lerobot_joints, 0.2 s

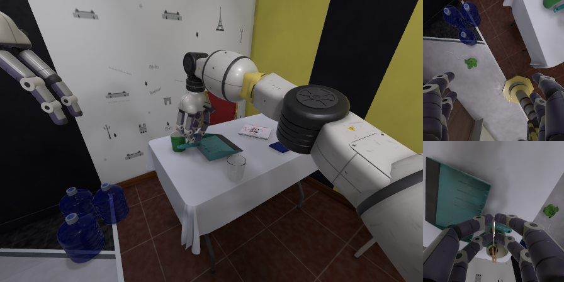R joints 110 -7 -99 27 -71 91 80, 951 14 112, 11 10 -99, -71 71 -1, 3, tips 30 -14 234, 29 15 234, -29 13 234, -29 -13 234. L joints 151 42 -123 84 129 -105 121, 647 446 346, 0 0 -100, -6 -100 0, 202, tips 29 117 235, 29 -117 235, -29 -117 235, -29 117 235. Torso joints 344. Camera 185 -9 484, 88 -8 -47, -9 -100 0
{"right_j1.pos": 110.2, "right_j2.pos": -7.2, "right_j3.pos": -98.9, "right_j4.pos": 27.5, "right_j5.pos": -71.3, "right_j6.pos": 91.3, "right_j7.pos": 79.8, "right_grip.pos": 2, "right_thumb_x.pos": 29.6, "right_thumb_y.pos": -13.6, "right_thumb_z.pos": 234.3, "right_index_x.pos": 29.5, "right_index_y.pos": 15.3, "right_index_z.pos": 234.4, "right_middle_x.pos": -29.5, "right_middle_y.pos": 13.0, "right_middle_z.pos": 234.1, "right_ring_x.pos": -29.5, "right_ring_y.pos": -13.4, "right_ring_z.pos": 234.1, "left_j1.pos": 151.5, "left_j2.pos": 42.2, "left_j3.pos": -123.3, "left_j4.pos": 83.9, "left_j5.pos": 128.9, "left_j6.pos": -104.9, "left_j7.pos": 120.9, "left_grip.pos": 100, "left_thumb_x.pos": 29.5, "left_thumb_y.pos": 116.8, "left_thumb_z.pos": 234.6, "left_index_x.pos": 29.5, "left_index_y.pos": -116.7, "left_index_z.pos": 234.6, "left_middle_x.pos": -29.5, "left_middle_y.pos": -116.7, "left_middle_z.pos": 234.6, "left_ring_x.pos": -29.5, "left_ring_y.pos": 116.8, "left_ring_z.pos": 234.5, "t1.pos": 344.5}

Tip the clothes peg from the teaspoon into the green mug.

{"right_j1.pos": 110.2, "right_j2.pos": -6.9, "right_j3.pos": -98.9, "right_j4.pos": 28.1, "right_j5.pos": -71.3, "right_j6.pos": 91.0, "right_j7.pos": 80.0, "right_grip.pos": 0, "right_thumb_x.pos": 29.5, "right_thumb_y.pos": -1.6, "right_thumb_z.pos": 229.0, "right_index_x.pos": 29.5, "right_index_y.pos": -4.5, "right_index_z.pos": 225.6, "right_middle_x.pos": -29.5, "right_middle_y.pos": -2.0, "right_middle_z.pos": 228.0, "right_ring_x.pos": -29.5, "right_ring_y.pos": 1.8, "right_ring_z.pos": 227.9, "left_j1.pos": 151.5, "left_j2.pos": 42.2, "left_j3.pos": -123.3, "left_j4.pos": 84.0, "left_j5.pos": 128.9, "left_j6.pos": -104.8, "left_j7.pos": 120.9, "left_grip.pos": 100, "left_thumb_x.pos": 29.5, "left_thumb_y.pos": 116.8, "left_thumb_z.pos": 234.6, "left_index_x.pos": 29.5, "left_index_y.pos": -116.7, "left_index_z.pos": 234.6, "left_middle_x.pos": -29.5, "left_middle_y.pos": -116.7, "left_middle_z.pos": 234.6, "left_ring_x.pos": -29.5, "left_ring_y.pos": 116.8, "left_ring_z.pos": 234.5, "t1.pos": 344.5}
